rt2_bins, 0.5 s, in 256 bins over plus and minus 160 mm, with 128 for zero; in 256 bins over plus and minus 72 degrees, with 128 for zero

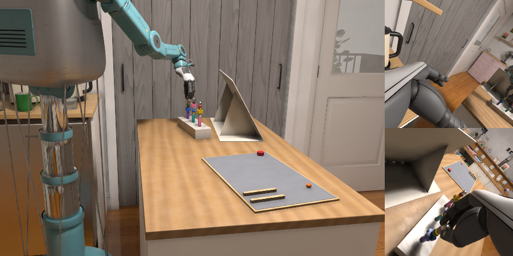R 449 -406 156, 0 1 -100, -72 -69 0, 4, tips 11 39 123, 24 57 124, 6 59 125. L 326 252 299, -8 -92 -37, -99 4 12, 96, tips 15 12 123, 21 -106 124, 4 -106 125. Base. Camera -1132 -957 463, 91 31 -27, 32 -95 2

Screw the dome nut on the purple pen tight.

0 128 128 128 127 127 163 220 127 122 129 129 134 129 128 134 129 128 128 128 128 128 128 0 128 128 128 128 128 128 128 128 128 128 128 128
